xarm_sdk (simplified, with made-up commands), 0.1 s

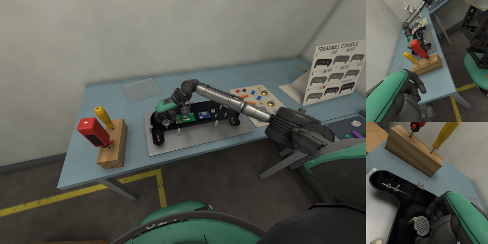R 515 -51 20, 1 2 -100, 26 96 2, 32, tips 14 13 125, 15 76 126, 7 44 64, -10 42 57, -22 41 52. L 342 460 223, -1 0 -100, -26 97 0, 16, tips 17 -25 107, 17 -68 108, 6 -43 74, -10 -41 66, -21 -39 59. Base. Head -15 47. Camera 117 -20 515, 59 -18 -79, -25 -97 2
right.set_servo_cartesian([515.4, -50.9, 20.0, 178.9, 0.0, 164.8])
right.set_gripper_position(288)
right.move_thumb(14.4, 12.9, 124.6)
right.move_index(14.9, 76.3, 125.8)
right.move_middle(6.8, 44.3, 64.1)
right.move_ring(-10.3, 42.5, 57.4)
right.move_little(-21.7, 41.4, 51.9)
left.set_servo_cartesian([341.7, 459.7, 222.6, -180.0, -0.4, -165.1])
left.set_gripper_position(138)
left.move_thumb(17.1, -25.2, 106.8)
left.move_index(17.1, -68.4, 107.6)
left.move_middle(6.2, -43.3, 73.7)
left.move_ring(-9.7, -40.6, 66.3)
left.move_little(-20.9, -38.7, 59.4)
base.move(0.0, 0.0, 0.0)
head.move(-14.8, 46.7)

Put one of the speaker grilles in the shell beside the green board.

right.set_servo_cartesian([515.5, -50.8, 25.7, 178.9, 0.0, 164.8])
right.set_gripper_position(283)
right.move_thumb(14.4, 14.9, 124.6)
right.move_index(14.9, 76.5, 125.8)
right.move_middle(6.8, 44.3, 66.1)
right.move_ring(-10.3, 41.5, 58.4)
right.move_little(-21.7, 40.4, 52.9)
left.set_servo_cartesian([341.7, 459.6, 222.6, -180.0, -0.4, -165.1])
left.set_gripper_position(135)
left.move_thumb(17.1, -25.3, 106.8)
left.move_index(16.7, -68.4, 107.5)
left.move_middle(6.2, -43.3, 73.9)
left.move_ring(-9.8, -40.7, 66.4)
left.move_little(-20.6, -38.6, 59.3)
base.move(0.1, 0.0, 0.0)
